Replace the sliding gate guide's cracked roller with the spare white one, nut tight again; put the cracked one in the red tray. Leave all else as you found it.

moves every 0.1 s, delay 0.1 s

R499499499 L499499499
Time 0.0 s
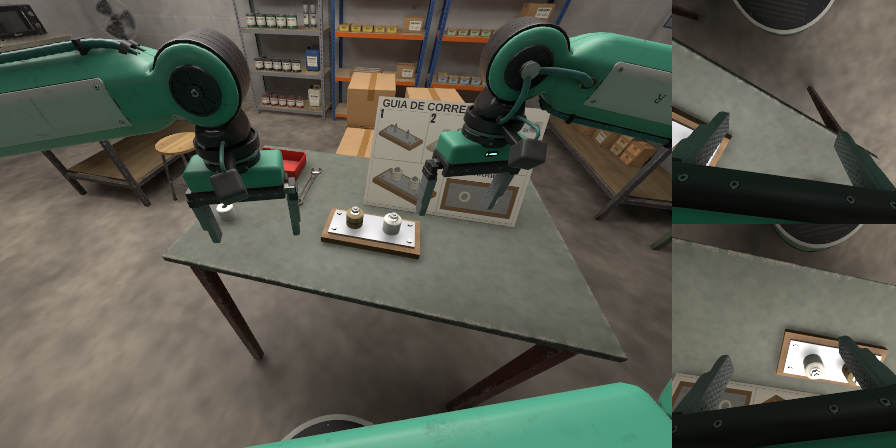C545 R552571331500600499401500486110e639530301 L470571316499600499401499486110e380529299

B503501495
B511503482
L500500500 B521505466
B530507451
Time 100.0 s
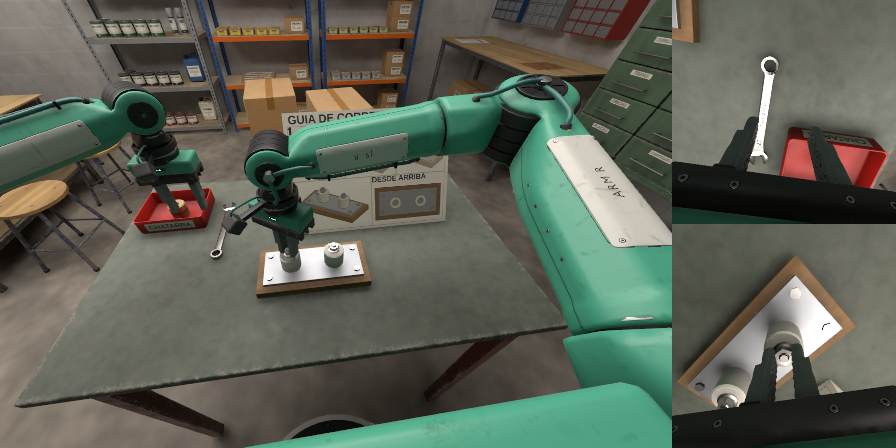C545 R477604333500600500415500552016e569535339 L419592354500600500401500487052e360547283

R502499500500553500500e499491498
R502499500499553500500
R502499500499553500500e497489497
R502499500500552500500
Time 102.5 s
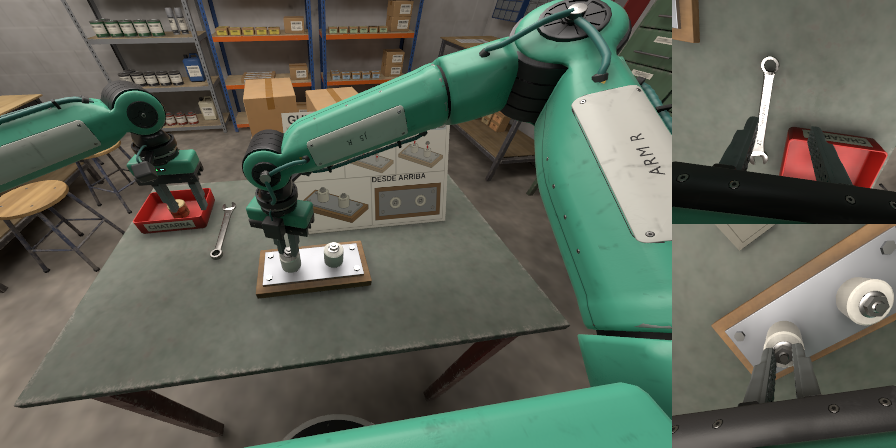C545 R477604333500600500598500478029e565517333 L418592354500600500401500487052e360547283

R504473498 L516510503
R516467496 L518512503
R531469494 L516510502
R546473492 L511506501
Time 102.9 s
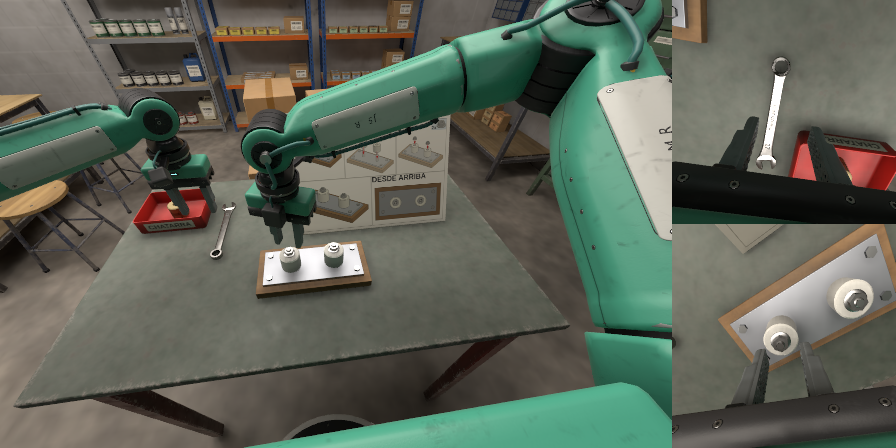C545 R481593332500600500598500478033e574511329 L424597356500600500401500487052e363549287

R553479490e552490484 L505501500
R546484491
R533489493
R517495496
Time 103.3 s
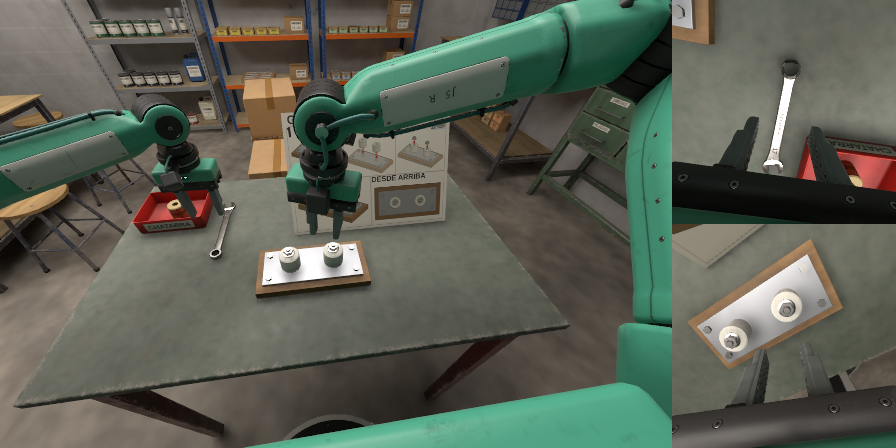C545 R499586329499600500598501478033e589508324 L426597356500600500401500487052e363549288

hold
hold
hold
R501499499
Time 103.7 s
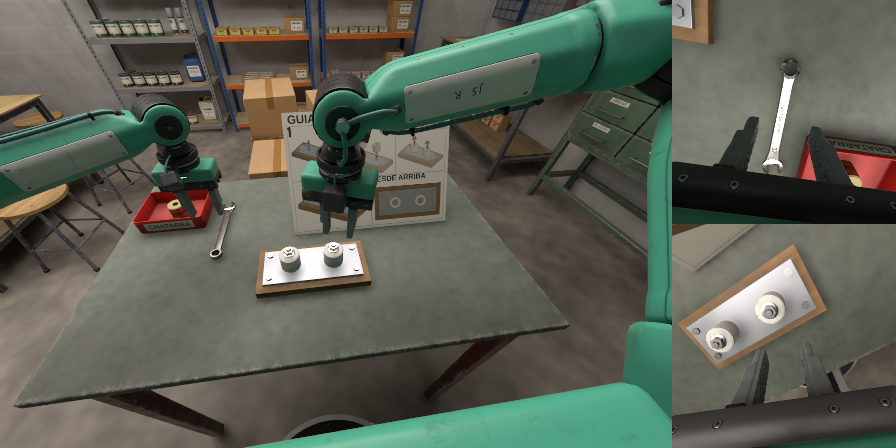C545 R503584329499600500598501478033e594508323 L426597356500600500401500487052e363549288

hold
hold
L500499498
hold
hold
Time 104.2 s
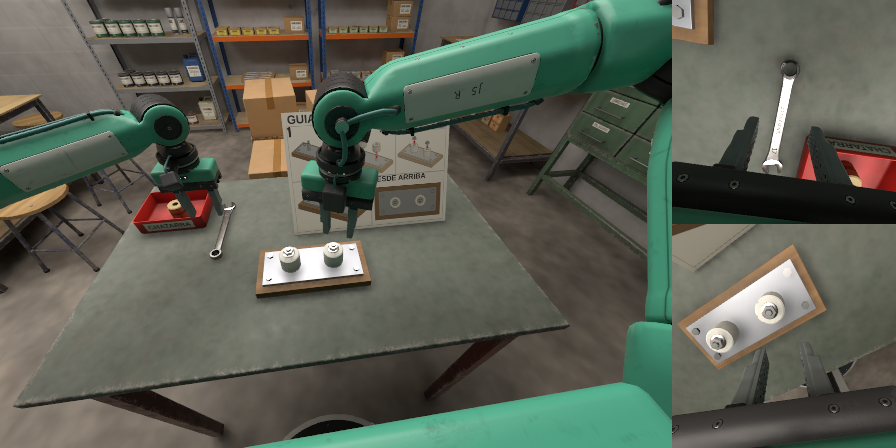C545 R503584329500600500598500478033e594508323 L425597356500600500401500487052e363549288

hold
L500512504500500500488
L500527509500500500485
L499542514e506516508
L499548515
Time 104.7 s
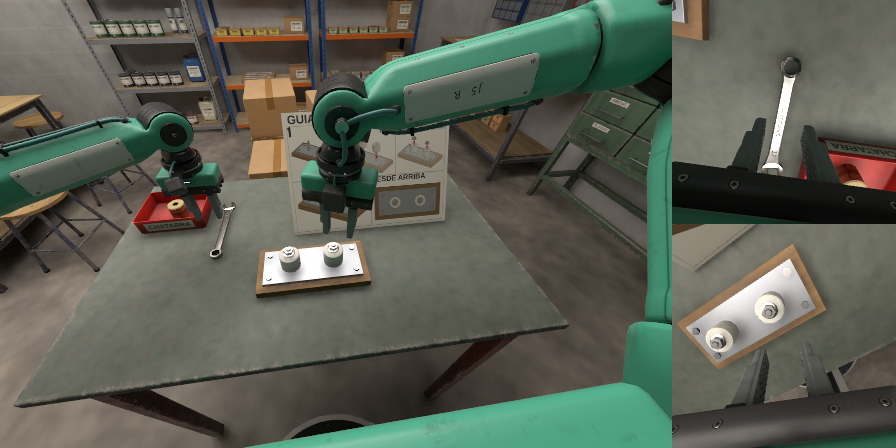C545 R503584329500600500598500478033e594508323 L425603358500600500401500486037e364552289

L499541510
L500528503
L500514499
L501504499500500500463
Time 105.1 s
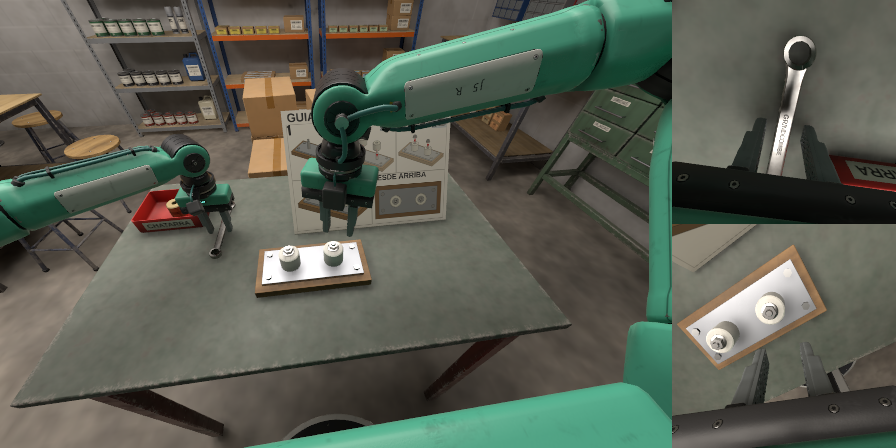C545 R503583329500600500598500478033e594507322 L425620363500600500401500486037e366558291

hold
hold
hold
hold
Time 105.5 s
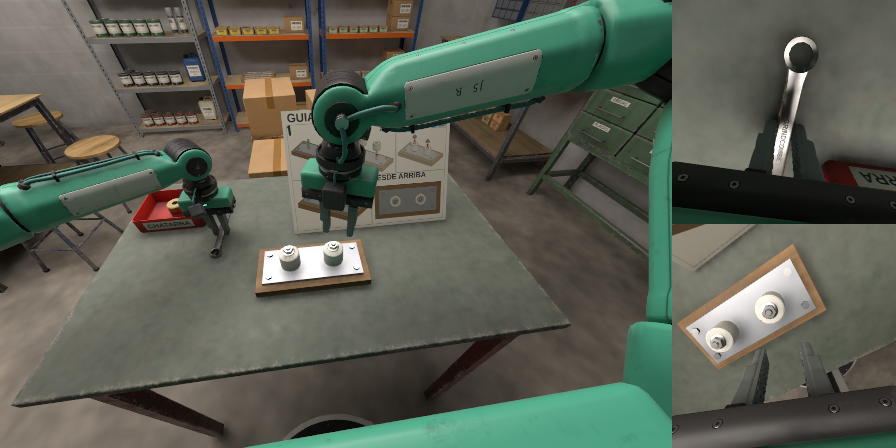C545 R503583329500600500598500478033e594507323 L425620363500600500401500486017e366558292

hold
L500488499
L501476497501502500500
L503468491501510500500
L505468484500519501500
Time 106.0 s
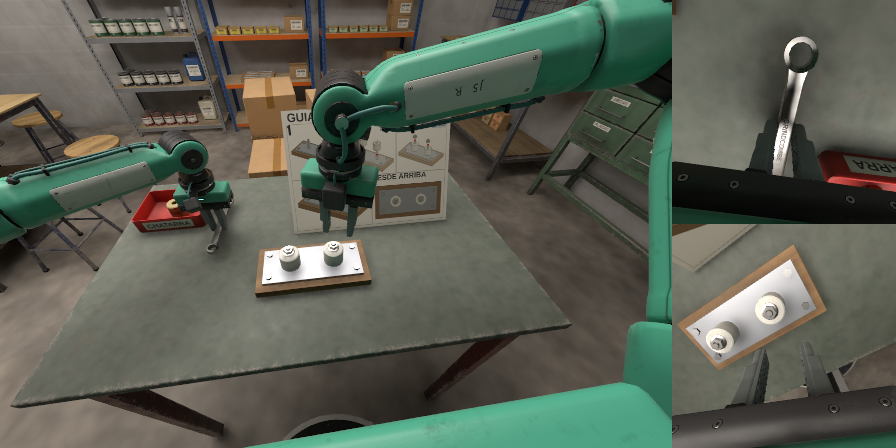C545 R503583329500600500598500478033e594507322 L425613361500600500400500493017e365555290

L507474478500527501500
L509482474500533500500e494491492
L509486473500535500500
L509487473499535500500
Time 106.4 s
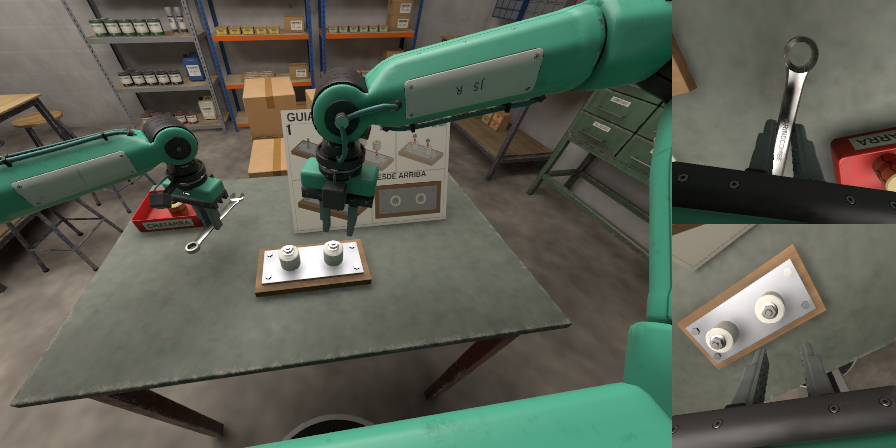C545 R503583329500600500598500478033e594507322 L428604353500600501405500532017e363551287

L509487473499534500500
L509487472500535500500
L509487472500535501500
L508487472500535501500e496494494
